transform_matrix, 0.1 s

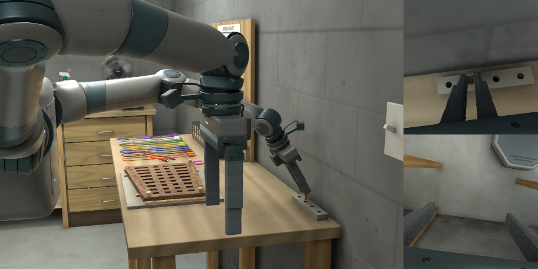R 429 -423 263, 0 0 -100, 0 100 0, 128. L 874 252 64, 50 1 -86, 2 -100 0, 14. Base. Camera 235 -1193 550, 20 96 -19, 98 -21 -1
right matrix: -1.000 -0.001 -0.003 0.429 -0.001 1.000 0.002 -0.423 0.003 0.002 -1.000 0.263; gripper: 0.128
left matrix: 0.865 0.019 0.502 0.874 0.016 -1.000 0.011 0.252 0.502 -0.002 -0.865 0.064; gripper: 0.014
base: 0.000 0.000 0.000

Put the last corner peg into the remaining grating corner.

right matrix: -1.000 -0.001 -0.001 0.429 -0.001 1.000 0.002 -0.424 0.001 0.002 -1.000 0.263
left matrix: 0.865 0.037 0.501 0.855 0.030 -0.999 0.021 0.272 0.501 -0.003 -0.865 0.097; gripper: 0.000
